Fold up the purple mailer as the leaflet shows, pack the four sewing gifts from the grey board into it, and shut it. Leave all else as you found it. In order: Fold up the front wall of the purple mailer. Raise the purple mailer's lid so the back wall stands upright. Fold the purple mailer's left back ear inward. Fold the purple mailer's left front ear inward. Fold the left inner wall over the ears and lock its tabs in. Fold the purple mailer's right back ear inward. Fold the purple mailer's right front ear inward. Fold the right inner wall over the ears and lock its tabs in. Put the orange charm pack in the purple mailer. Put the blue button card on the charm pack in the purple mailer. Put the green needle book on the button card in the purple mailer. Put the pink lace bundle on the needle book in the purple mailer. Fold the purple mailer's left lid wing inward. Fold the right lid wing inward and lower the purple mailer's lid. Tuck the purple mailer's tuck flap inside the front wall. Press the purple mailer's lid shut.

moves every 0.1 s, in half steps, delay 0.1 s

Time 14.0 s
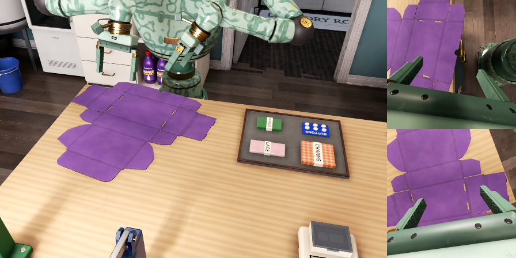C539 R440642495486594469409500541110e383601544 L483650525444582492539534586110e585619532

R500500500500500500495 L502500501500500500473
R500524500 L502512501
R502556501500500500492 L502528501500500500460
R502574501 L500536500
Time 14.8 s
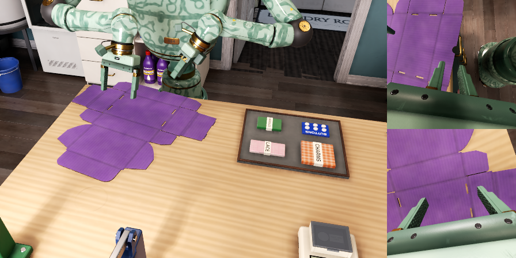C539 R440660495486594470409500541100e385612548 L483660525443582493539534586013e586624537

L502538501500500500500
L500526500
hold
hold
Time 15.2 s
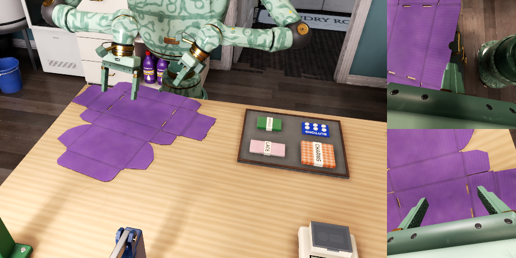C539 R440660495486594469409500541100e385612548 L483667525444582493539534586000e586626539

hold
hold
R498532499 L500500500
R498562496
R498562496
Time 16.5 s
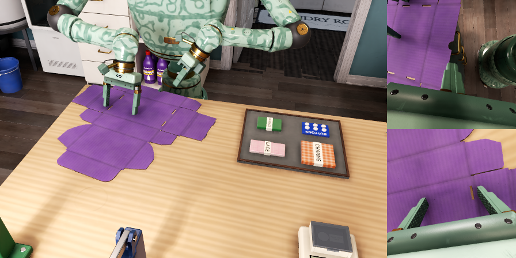C539 R440674494487594468408501539100e387619552 L482669527444582489535536586000e585629541

R503516487500478500500 L461528527486470504500
R503518484501478498500 L466530521482472506500
R503518484501478498500 L481532513475482508500
R505516485498480499500 L496534507469494508500
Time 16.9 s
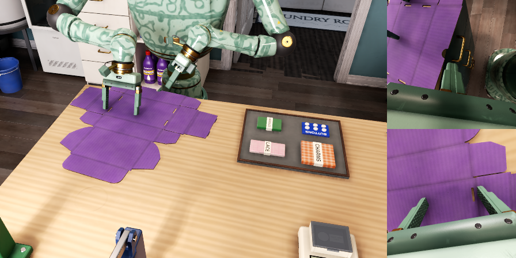C539 R441674491492594467403500525100e386619551 L475675532444576467517549585000e578641552

L502532501467500508500
L501528496465502507500
R501516496501496498500 L498522493465500507500
L499518492468500507500
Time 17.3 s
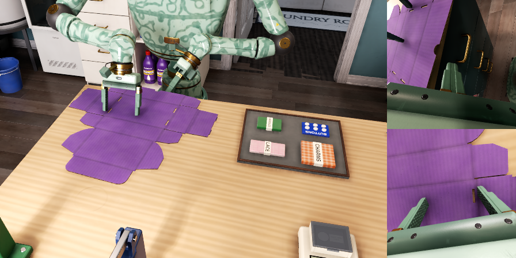C539 R441674490493594466402501521100e386619551 L475681531441562449513571570000e580644562

L500510494480502504500
hold
L500500497498500499500
L500500497
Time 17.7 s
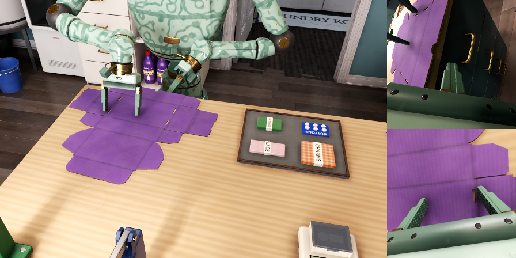C539 R441674490493594466402501521100e386619551 L475683531439556444513577563000e581644564

hold
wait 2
L500500494
hold
hold
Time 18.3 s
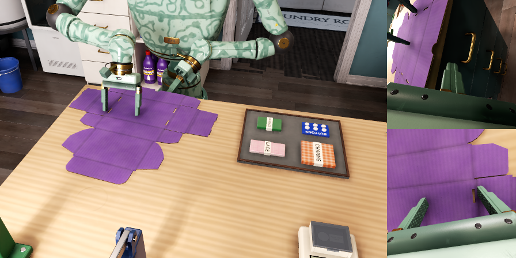C539 R441674490493594466402501521100e386619551 L475683531439556444513577563000e580644564

hold
R507516495500482500500 L507500495
R512516492500470500500 L514500493
R510518495501478498500 L512500495
hold
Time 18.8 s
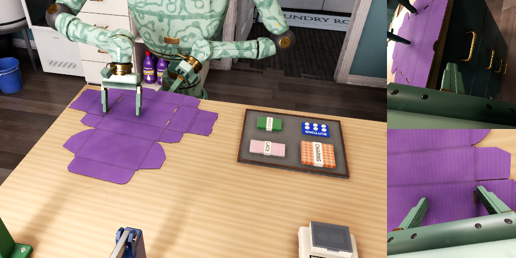C539 R443674489497594465401501510100e386618551 L477683530439556444513577563000e582643564

hold
hold
R503520500 L505498485500504500500
R504522501 L508496475500510500500
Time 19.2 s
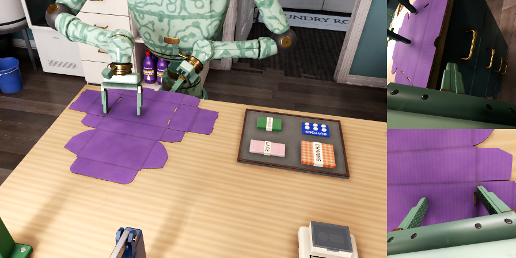C539 R443674489497594465400500509100e386618551 L478682529439556444513577563000e583642563

L509490474500510500500
R504522501503496500500 L508484478502508501500
L505476488
L501466493501502498500
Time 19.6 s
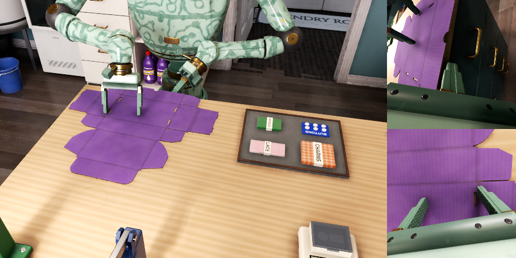C539 R443674489497594465400500509100e386618551 L479679525435556448517577562000e587638557

L498458487
L494454479503500500500
L490456465513500498500
L487462457524500494500
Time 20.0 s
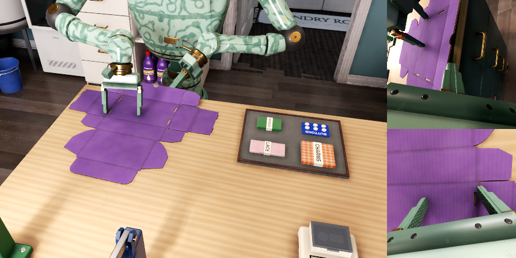C539 R443674489497594465400500510100e386618551 L479670523436560452518573566000e586635552

L487470460535498490500
L489478467542498488500
L489482464544500488500
L487484454544500488500
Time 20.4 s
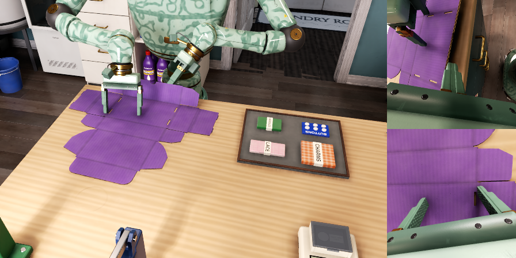C539 R443674489497594465400500510100e386618551 L477664516442576472524549584000e581628537

L483490440539500489500
L481498431532500491500
L482512429521498494500
L482522432508498497500
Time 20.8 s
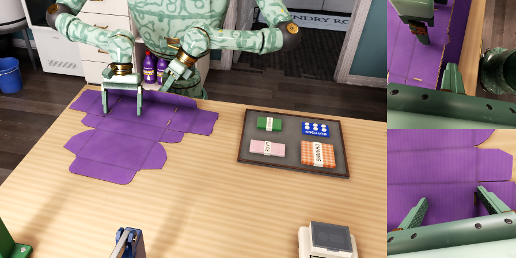C539 R443674489497594465400501510100e386618551 L473664504447585493527525593000e572621525

L488520456
hold
hold
L496506486
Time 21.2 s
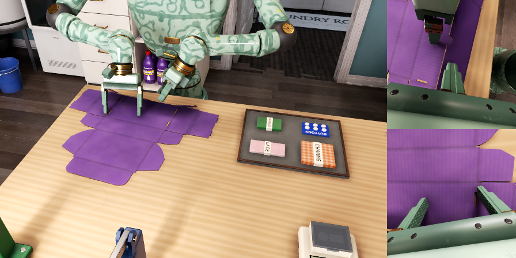C539 R443674489497593464400501510100e386618551 L472666500448585494527523593000e570621524

hold
hold
hold
L499484470499496502500
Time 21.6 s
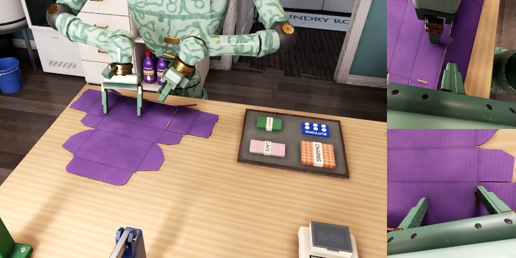C539 R443674489497593464400501510100e386618551 L472666499448585494527523593000e570621524

L503466447500490500511
L505472427507468498500
L505488417514444493521
L505496417515434495500
